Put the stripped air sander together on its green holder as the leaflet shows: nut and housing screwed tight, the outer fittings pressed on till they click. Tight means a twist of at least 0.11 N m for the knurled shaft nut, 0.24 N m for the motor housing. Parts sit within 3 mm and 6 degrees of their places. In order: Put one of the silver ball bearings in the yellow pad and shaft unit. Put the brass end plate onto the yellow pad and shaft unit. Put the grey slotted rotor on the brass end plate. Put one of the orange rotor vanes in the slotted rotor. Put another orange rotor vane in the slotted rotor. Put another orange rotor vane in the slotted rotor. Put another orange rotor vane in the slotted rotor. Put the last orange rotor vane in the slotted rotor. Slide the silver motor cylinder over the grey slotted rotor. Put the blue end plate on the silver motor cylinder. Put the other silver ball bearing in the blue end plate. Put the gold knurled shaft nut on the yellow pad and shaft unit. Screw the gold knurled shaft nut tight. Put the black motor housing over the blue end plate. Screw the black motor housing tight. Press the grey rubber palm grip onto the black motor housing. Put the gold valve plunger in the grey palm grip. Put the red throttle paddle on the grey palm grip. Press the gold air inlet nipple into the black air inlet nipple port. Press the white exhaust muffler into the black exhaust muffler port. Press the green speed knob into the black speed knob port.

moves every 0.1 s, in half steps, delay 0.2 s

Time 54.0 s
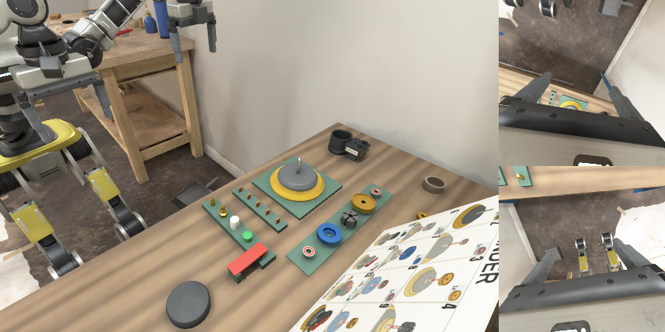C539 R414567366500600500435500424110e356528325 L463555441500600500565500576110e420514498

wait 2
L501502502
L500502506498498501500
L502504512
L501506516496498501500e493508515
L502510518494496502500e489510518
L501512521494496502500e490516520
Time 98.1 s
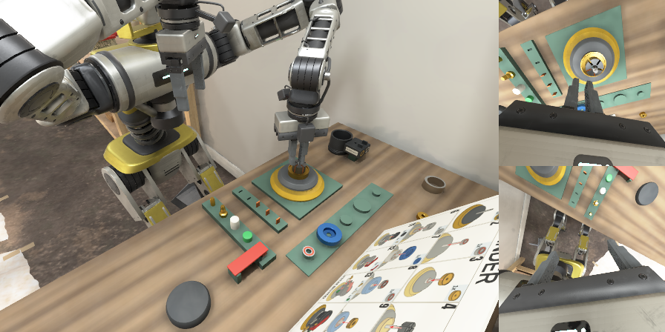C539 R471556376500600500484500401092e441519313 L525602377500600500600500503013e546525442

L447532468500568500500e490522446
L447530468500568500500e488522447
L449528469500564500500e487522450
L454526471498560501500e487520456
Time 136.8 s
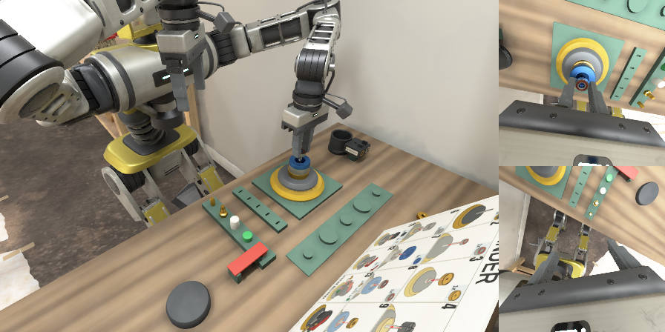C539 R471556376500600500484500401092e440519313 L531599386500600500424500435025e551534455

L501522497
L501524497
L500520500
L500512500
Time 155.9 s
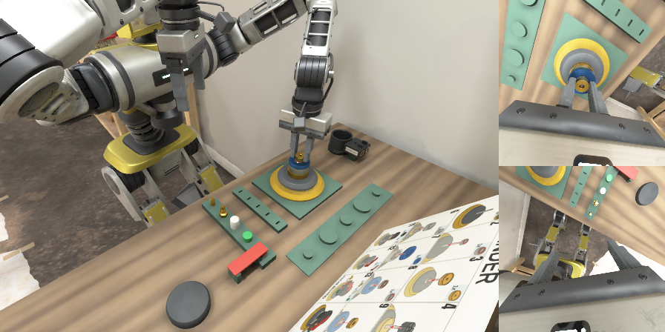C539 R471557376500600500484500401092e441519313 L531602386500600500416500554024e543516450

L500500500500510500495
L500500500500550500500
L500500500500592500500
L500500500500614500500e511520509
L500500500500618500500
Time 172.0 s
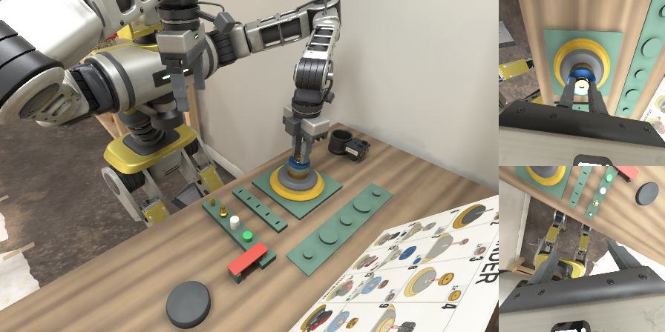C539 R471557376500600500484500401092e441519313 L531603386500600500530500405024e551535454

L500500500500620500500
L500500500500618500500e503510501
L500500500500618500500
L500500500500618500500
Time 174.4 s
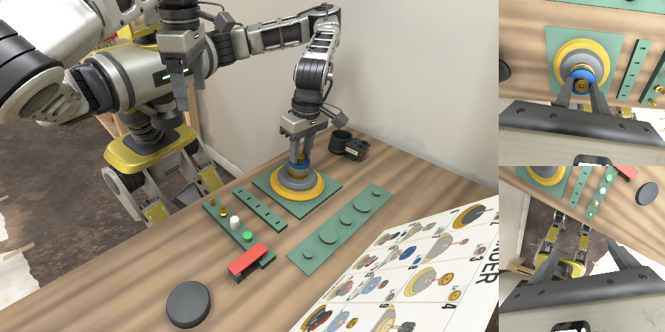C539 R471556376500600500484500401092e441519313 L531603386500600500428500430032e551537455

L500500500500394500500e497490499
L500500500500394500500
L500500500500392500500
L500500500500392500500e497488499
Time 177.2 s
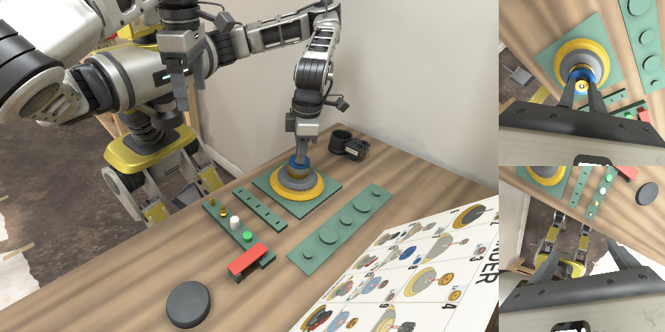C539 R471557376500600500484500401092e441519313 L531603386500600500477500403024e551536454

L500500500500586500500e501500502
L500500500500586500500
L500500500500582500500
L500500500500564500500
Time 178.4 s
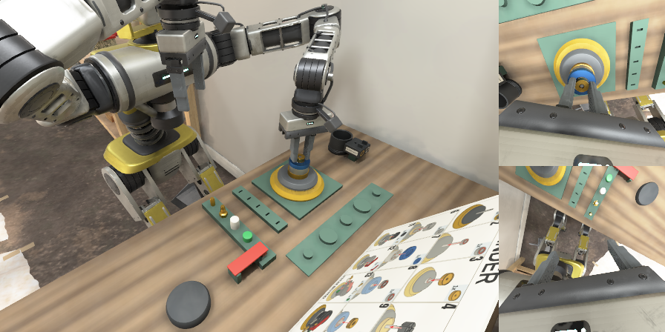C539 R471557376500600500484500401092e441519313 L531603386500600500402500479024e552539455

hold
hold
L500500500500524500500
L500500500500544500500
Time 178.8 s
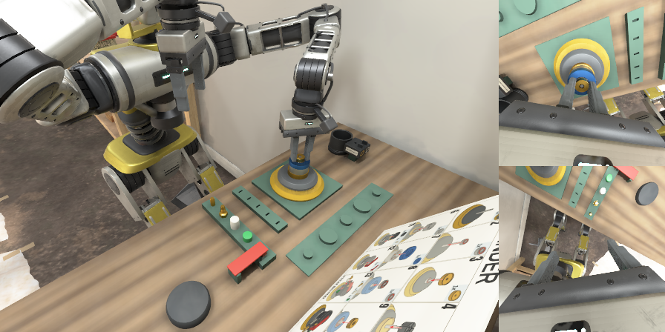C539 R471557376500600500484500401092e441519313 L531603386500600500401500485024e552539454

L500500500500534500500
hold
hold
L500500500500510500500
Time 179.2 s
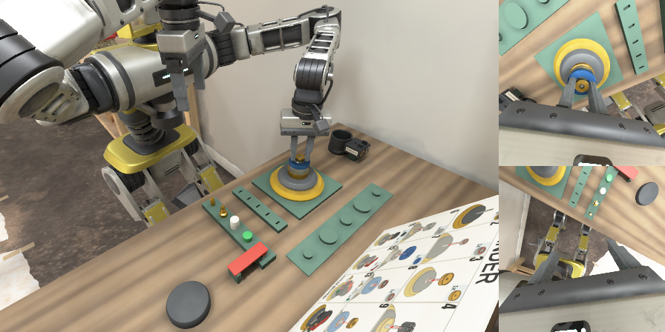C539 R471557376500600500484500401092e441519313 L531603386500600500400500505024e552539454

L500500500500520500500
hold
hold
L500500500500502500500
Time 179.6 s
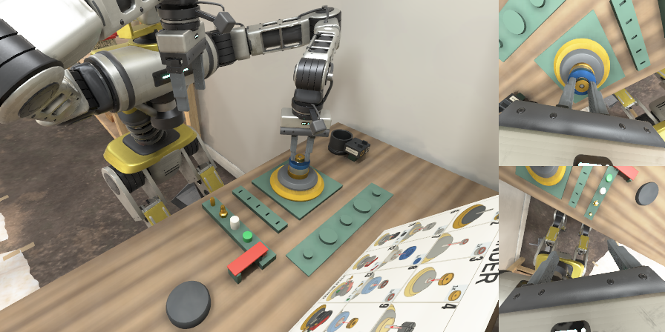C539 R471557376500600500484500401092e441519313 L531603386500600500401500514024e552540455

hold
hold
L500500500500500500510
L500500500500500500508
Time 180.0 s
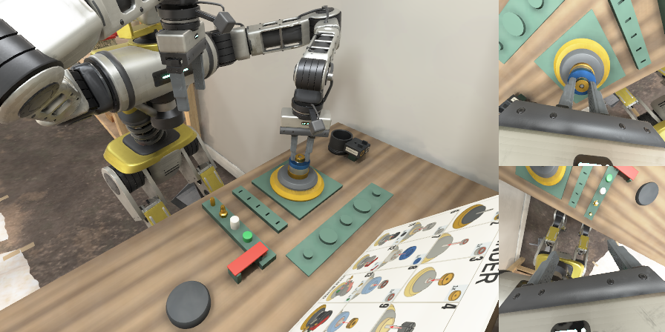C539 R471557376500600500484500401092e441519313 L531603386500600500401500515024e552540455

hold
hold
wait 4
L500500500500470500500e498490501
L500500500500442500500
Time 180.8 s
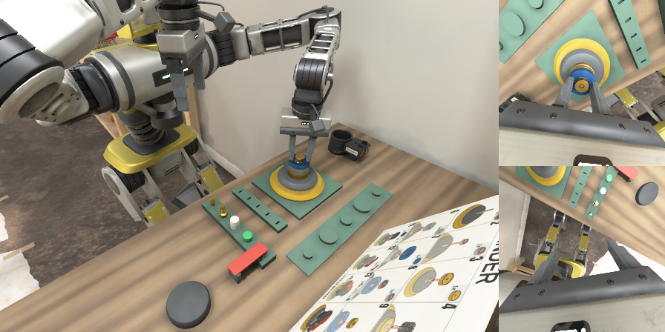C539 R471557376500600500484500401092e441519313 L531603386500600500401500515032e552540455

L500500500500444500500
L500500500500462500500
L500500500500482500500
L500500500500494500500
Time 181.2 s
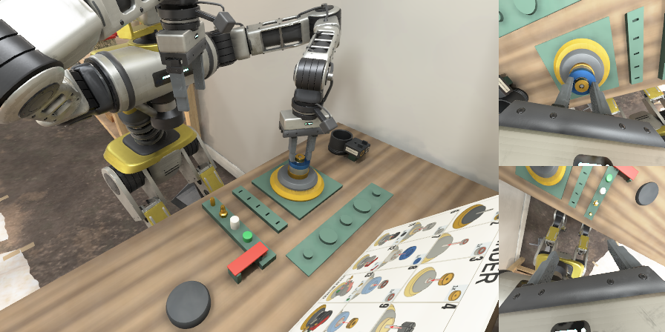C539 R471556376500600500484500401092e441519313 L531603386500600500402500481032e552539454

hold
hold
L500500500500500500486
hold
hold
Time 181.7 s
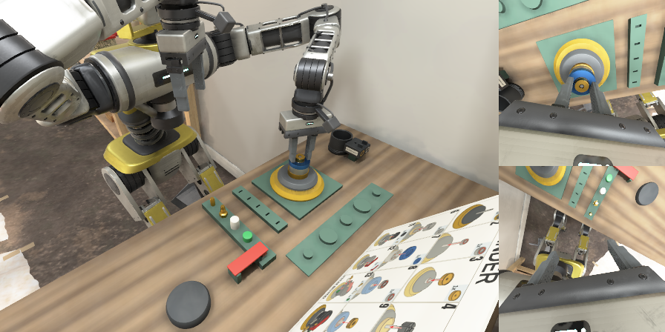C539 R471556376500600500484500401092e441519313 L531603386500600500403500476032e552539454

hold
L500500500500504500500
L500500500500514500492
L500500500500526500500
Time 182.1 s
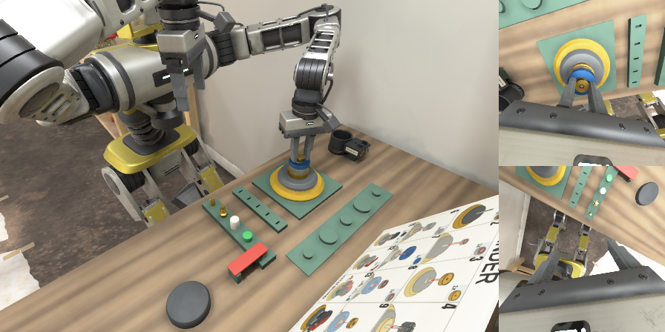C539 R471557376500600500484500401092e441519313 L531603386500600500403500476023e552539454

L501500502500532500500
L501500502500532500500
L498500501500528500500
L500500500500526500500
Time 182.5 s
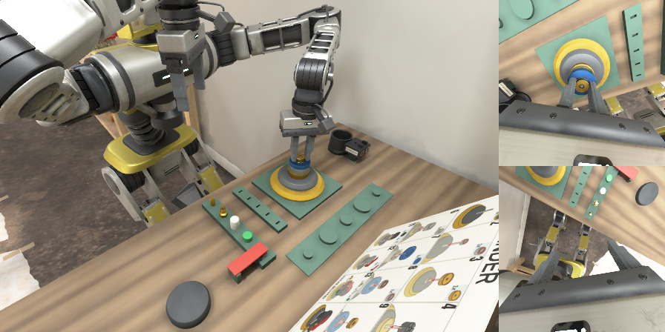C539 R471557376500600500484500401092e441519313 L531603386500600500400500493024e552539455

hold
hold
hold
L500500500500502500510
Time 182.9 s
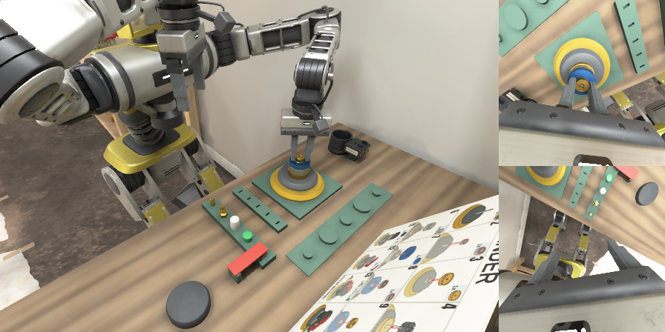C539 R471557376500600500484500401092e441519313 L531603386500600500400500506024e552540455

L500500500500502500509
hold
L500500500500502500500
L501488502500498500500e498490501
L504466505500494500500e496480506
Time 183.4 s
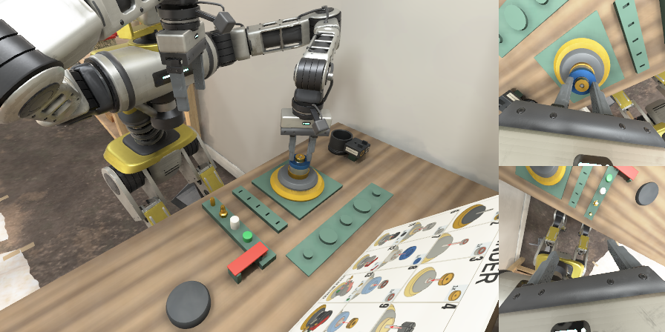C539 R471557376500600500484500401092e441519313 L531603386500600500400500507033e552540455

L510462511500476500500e495478516
L519480519500448500500e497490522
L524496526500428500540e498494532
L527504529500422500540
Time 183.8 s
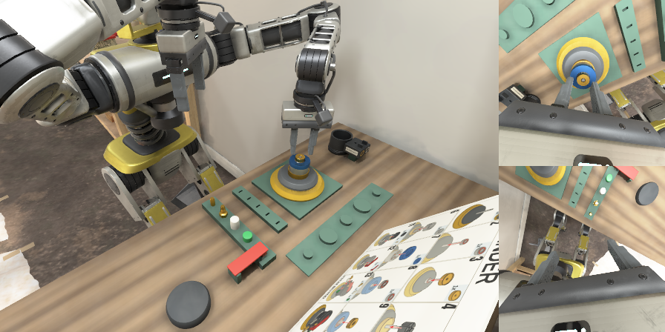C539 R471557376500600500484500401092e441519313 L533598388500600500400500495033e551536458

L527506529500422500540
L529506530500422500500
L529506530500422500500
L528506531500422500500e495496534
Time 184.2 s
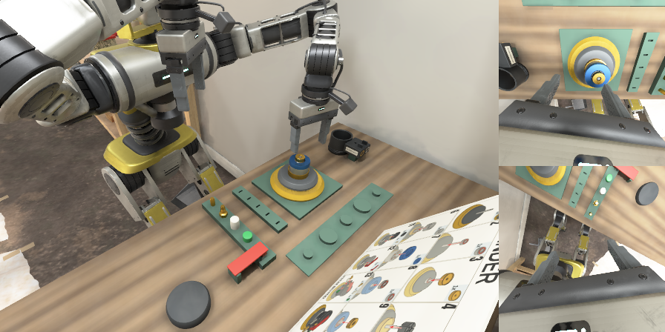C539 R471556376500600500484500401092e441519313 L539598394500600500419500441078e551537466

L527506529500422500500
L529504528500420500500
L529506530500420500500
L528506531500422500500
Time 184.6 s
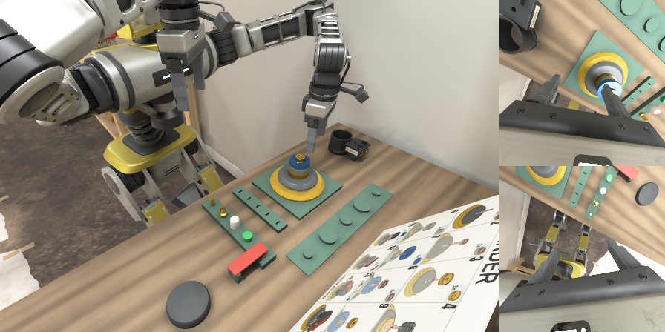C539 R471556376500600500484500401092e441519313 L544599399500600500458500409078e550537471

L528506531502422499500e493502530
L529504528502422499500e493500523
L529504528500422500500e492502526
L529506530500422500500e493508528
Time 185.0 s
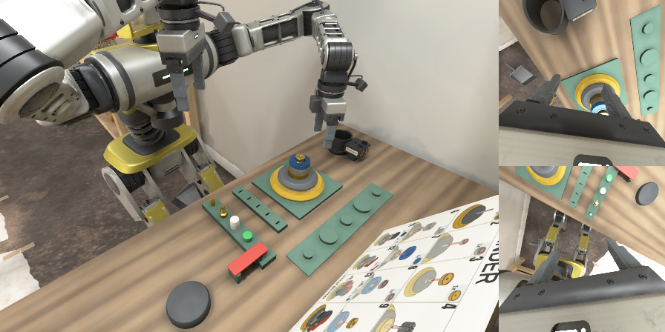C539 R471556376500600500484500401092e441519313 L551601407500600500522500403078e548539479

L529506530500420500500e492506526
L527506529500420500500e491502524
L527504529500422500500
L529504530500422500500
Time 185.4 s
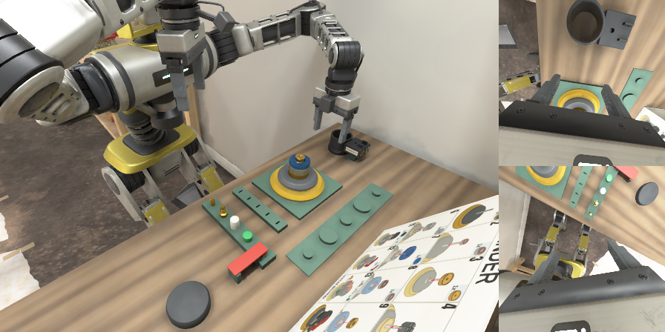C539 R471556376500600500484500401092e441519313 L556602412500600500567500426078e547540483

L529506530500422500500
L528506531500422500500
L527506529500422500500
L529506528500420500500
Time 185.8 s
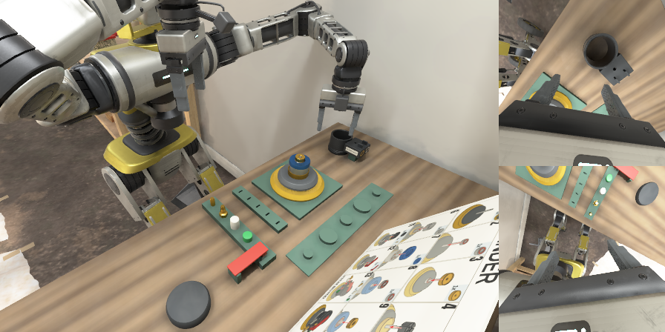C539 R471556376500600500484500401092e441519313 L563603419500600500598500482078e545542490

L529506528500422500500e493502515
L527504529500426500500e492496513
L523504524500438500500e494502513
L517504518500454500500e496506508
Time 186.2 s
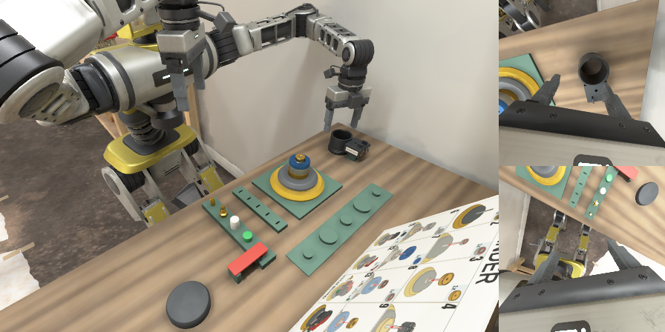C539 R471556376500600500484500401092e441519313 L569604426500600500592500539078e543543493

L510502511500470500500
hold
hold
hold
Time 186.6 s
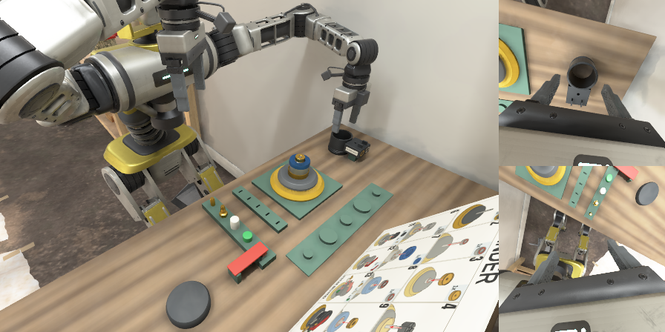C539 R471557376500600500484500401092e441519313 L572605429500600500576500565078e542543495

L500520500
L500542500
L500550500
L499546498
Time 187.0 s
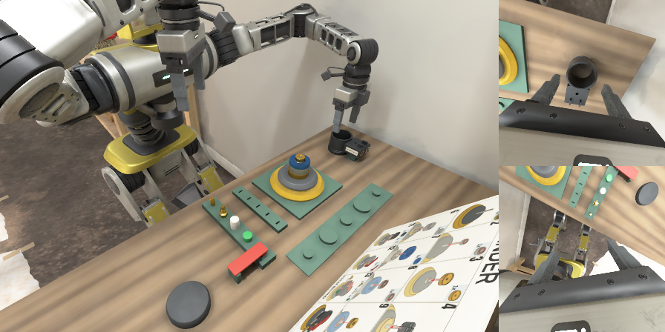C539 R471556376500600500484500401092e441519313 L572607429500600500576500565078e543545494

L500542500
L500536500
L500522500
L500508500500500500479
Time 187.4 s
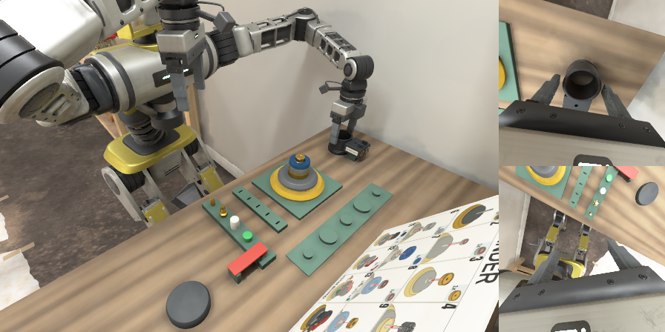C539 R471556376500600500484500401092e441519313 L572617429500600500576500565078e544547493

L500502500
hold
hold
L499496498
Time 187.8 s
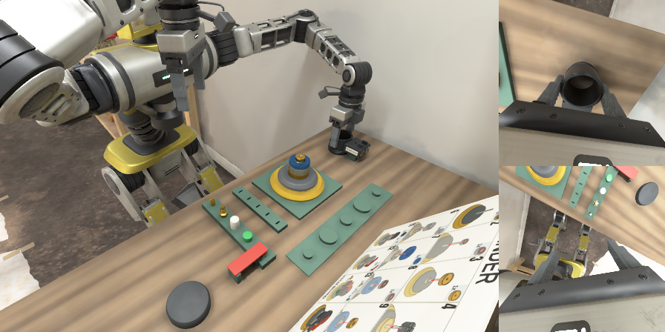C539 R471556376500600500484500401092e441519313 L572619429500600500576500565067e544547493

L494478494500508500500
L483454482500518500500
L463442460500542500500e506472481
L444444441500564500500
L436446431500574500500
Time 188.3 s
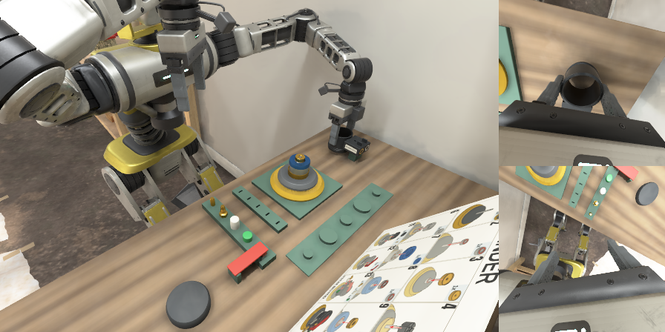C539 R471556376500600500484500401092e441519313 L569613426500600500582500557067e544544492

L434446432500576500500
L433446430500576500500
L433448430498576501500
L433452430498576501500e509464433
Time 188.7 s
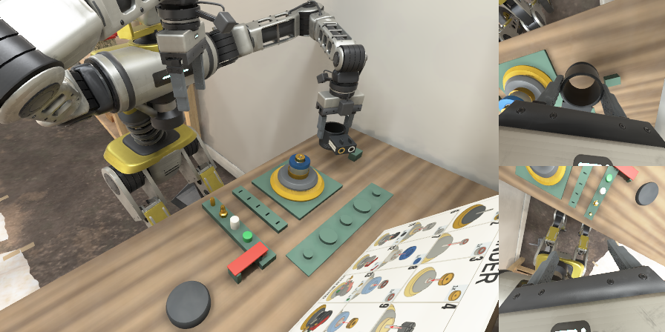C539 R471557376500600500484500401092e441519313 L556602412500600501600500506067e548538481

L433456430498576501500
L431470429500574500500
L434488432500568500500
L447500444498554501500
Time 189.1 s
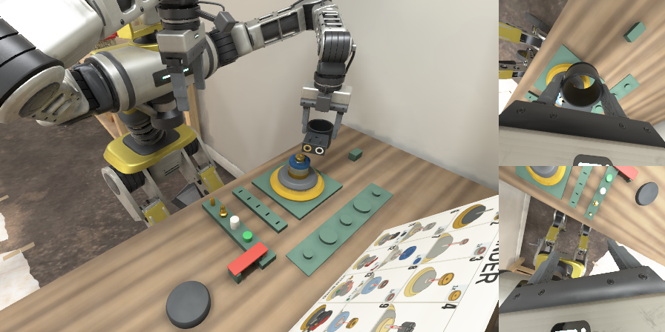C539 R471556376500600500484500401092e441519313 L541592397500600500587500451067e549532466

L464504462498536501500e498494458
L481504481498518501500
hold
hold
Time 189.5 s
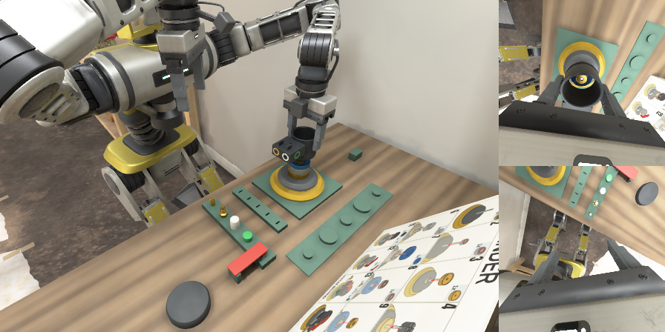C539 R471557376500600500484500401092e441519313 L531592386500600500565500424067e549530455

L503498501501500502500
hold
L500498500
L500502500
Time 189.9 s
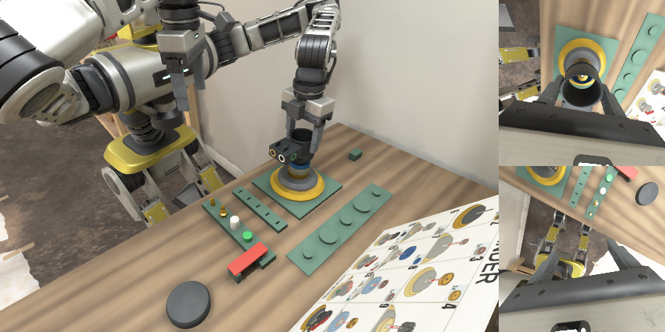C539 R471556376500600500484500401092e441519313 L531592386500600501564501423067e549531455

L500514500
L501528502498500501500
L501538502
L500544500
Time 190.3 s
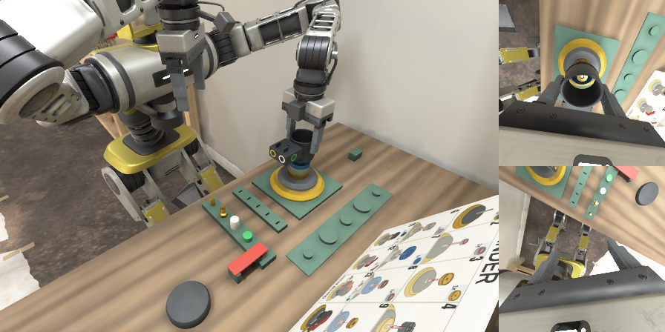C539 R471557376500600500484500401092e441519313 L531594386500600501564501423067e550532455

L500540500
L500534500
L500524500
L500518500
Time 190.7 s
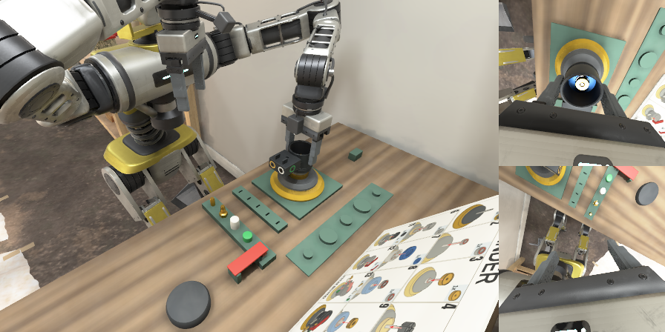C539 R471557376500600500484500401092e441519313 L532603386500600500564500423067e551536455

L500510500e499496496
Le499494496
hold
hold
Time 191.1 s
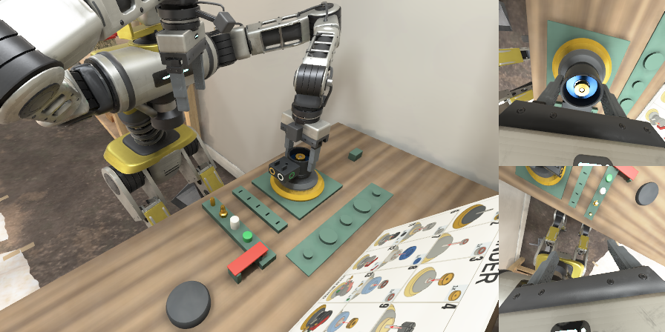C539 R471556376500600500484500401092e441519313 L531606386500600500564500423067e551536454

L501502502500540500500
L501502502500582500500
L501502502500600500500e500504500
L501502502500602500500
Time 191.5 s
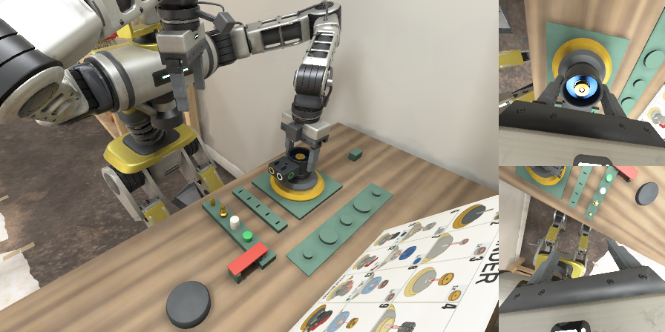C539 R471557376500600500484500401092e441519313 L531606386500600500548500412067e551538454

L501502502499602498500
L501502502499600498500
L500502500499600498500e501508497
L500502500499600498500
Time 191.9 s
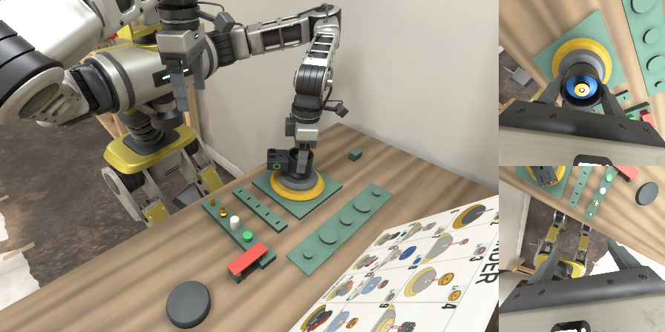C539 R471557376500600500484500401092e440519313 L531606386500600500475500403067e552539454

L500502500498602501500e501504502
L500502500498602501500
L500502500498600501500
L500502500498596501500e501504502
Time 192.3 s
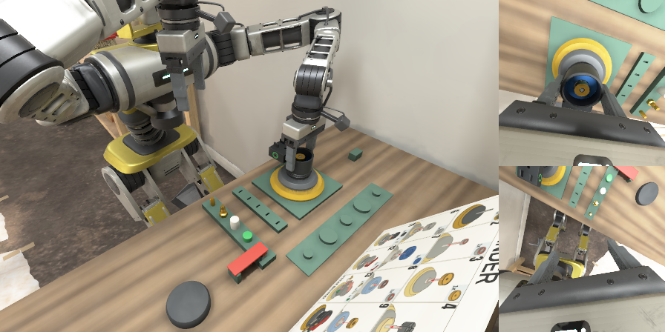C539 R471557376500600500484500401092e441519313 L531607386500600500422500438067e552540454

L500502500498578501500
L500502500498552501500
L500502500498526501500
L500502500498510501500
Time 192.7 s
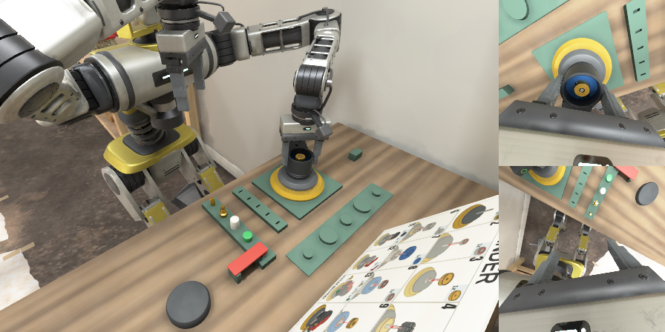C539 R471556376500600500484500401092e441519313 L531607386500600501400500505067e552541454

hold
hold
L500498500500500500500
hold
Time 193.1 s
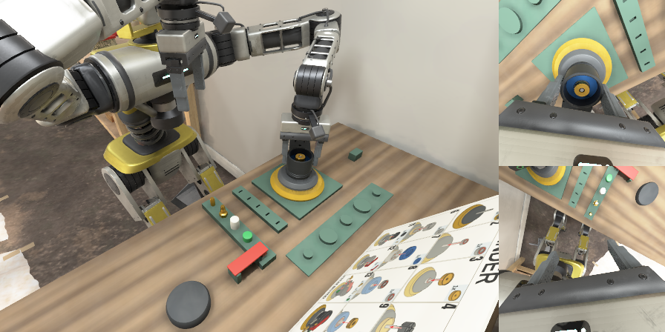C539 R471557376500600500484500401092e441519313 L531607386500600501401500513067e552541454

hold
hold
L500500500500500500510
L500500500500500500508
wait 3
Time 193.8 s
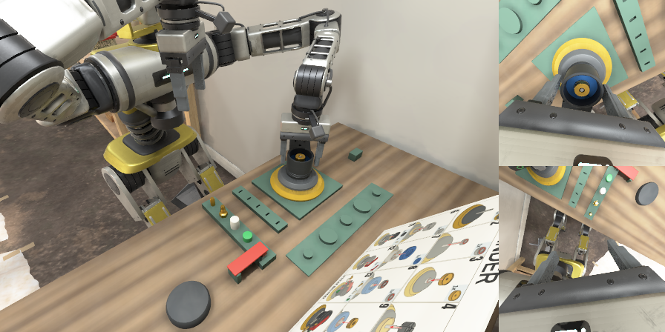C539 R471556376500600500484500401092e441519313 L531607386500600501401500513075e552541454

L500490500500498500500
L500476500
L500472500
L500476500498496501500
L500484500498462501500
L500494500500416500500e498488501
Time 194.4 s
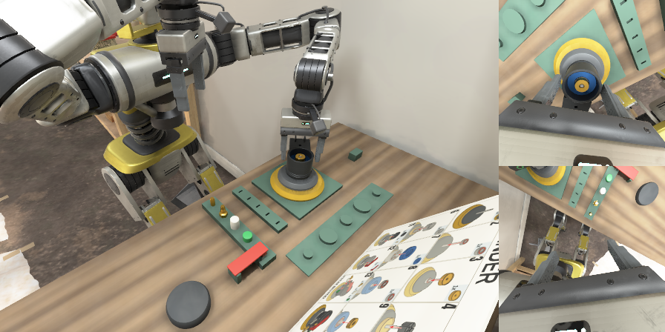C539 R471556376500600500484500401092e441519313 L531602386500600500401500512075e552539455

L500500500502388499500
L500500500500382500500
L500500500500382500500e498490501
L500500500500382500500
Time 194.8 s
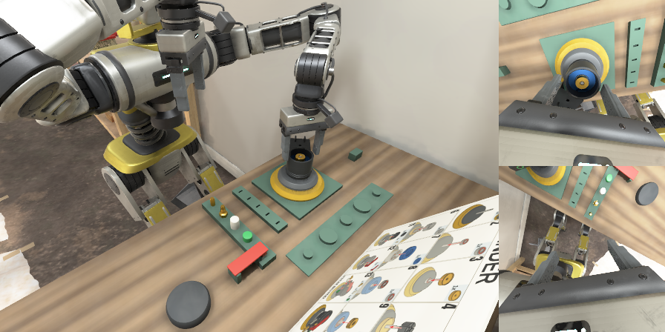C539 R471556376500600500484500401092e441519313 L531601386500600500408500462075e551538455

L500500500500382500500e496484499
L500502500500382500500
L500500500500382500500
L500500500500382500500e497488497
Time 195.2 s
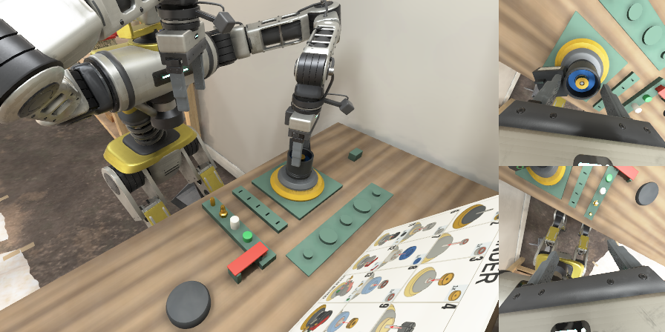C539 R471557376500600500484500401092e441519313 L532601386500600500470500405075e551536455

L500500500500380500500
L500500500500380500500e496484499
L500500500500382500500
L500498500500382500500e495484498
